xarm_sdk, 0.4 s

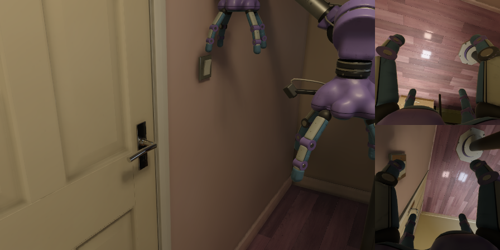R 429 -488 1283, 0 0 -100, 40 92 0, 195, tips 0 -110 179, 109 0 179, 0 109 179, -109 0 179. L 748 -35 1102, 0 0 -100, -40 -92 0, 195, tips 0 110 179, 110 0 179, 0 -110 179, -110 0 179. Camera 1430 135 1404, -72 -61 -33, -64 77 0
right.set_servo_cartesian([429.4, -488.3, 1282.9, 180.0, 0.0, 156.2])
right.set_gripper_position(850)
right.move_thumb(0.0, -109.6, 178.9)
right.move_index(109.3, 0.0, 179.0)
right.move_middle(0.0, 109.3, 179.0)
right.move_ring(-109.3, 0.0, 179.0)
left.set_servo_cartesian([747.7, -34.6, 1101.6, -180.0, 0.0, -23.8])
left.set_gripper_position(850)
left.move_thumb(0.0, 109.8, 178.8)
left.move_index(109.9, 0.0, 178.8)
left.move_middle(0.0, -109.9, 178.8)
left.move_ring(-109.9, 0.0, 178.8)

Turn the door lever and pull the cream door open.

right.set_servo_cartesian([440.6, -476.0, 1276.0, 178.2, -0.3, 153.2])
right.set_gripper_position(764)
right.move_thumb(0.0, -97.5, 178.9)
right.move_index(97.4, 0.0, 179.0)
right.move_middle(0.0, 97.4, 179.0)
right.move_ring(-97.4, 0.0, 179.0)
